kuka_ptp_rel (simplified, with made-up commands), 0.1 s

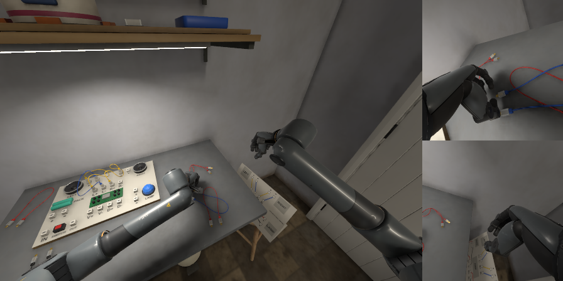R joints 27 52 -22 125 38 -80 52, 587 -187 1083, 13 16 -98, 99 1 13, 23, tips 17 27 123, 25 66 125, 6 66 124, -13 40 66. L joints 22 36 -47 111 13 -71 49, 552 89 878, 1 0 -100, -98 19 -1, 11, tips 17 -27 107, 26 -66 108, 6 -44 75, -13 -40 67. Torso joints 701. Base. Head 0 36. Camera 138 0 1472, 81 0 -59, 0 -100 0

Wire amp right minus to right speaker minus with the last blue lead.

L: PTP_REL {A1 0.01, A2 -0.28, A3 -0.23, A4 -0.36, A5 -0.29, A6 0.18, A7 0.11}
L: GRIP(12.3)
